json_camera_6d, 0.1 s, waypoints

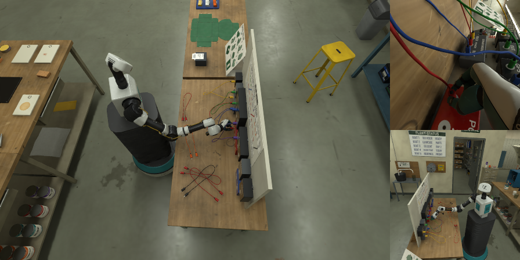R 290 -17 1698, 79 34 50, 9 -88 46, 3, tips 15 33 124, 16 58 126, 7 45 63, -10 43 56, -22 42 51. Base. Camera 1562, -5 -47 -88
{"arm": {"position": [0.290, -0.017, 1.698], "rotation": [-0.601, 0.324, 0.731, 0.088, -0.882, 0.463], "gripper": 0.003, "thumb": [0.015, 0.033, 0.124], "index": [0.016, 0.058, 0.126], "middle": [0.007, 0.045, 0.063], "ring": [-0.010, 0.043, 0.056], "little": [-0.022, 0.042, 0.051]}, "base": [0.000, 0.000, 0.000]}

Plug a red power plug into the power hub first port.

{"arm": {"position": [0.298, -0.016, 1.695], "rotation": [-0.609, 0.327, 0.723, 0.080, -0.881, 0.467], "gripper": 0.000, "thumb": [0.020, 0.068, 0.108], "index": [0.023, 0.023, 0.106], "middle": [0.007, 0.044, 0.063], "ring": [-0.010, 0.043, 0.056], "little": [-0.022, 0.042, 0.050]}, "base": [0.000, -0.001, 0.000]}
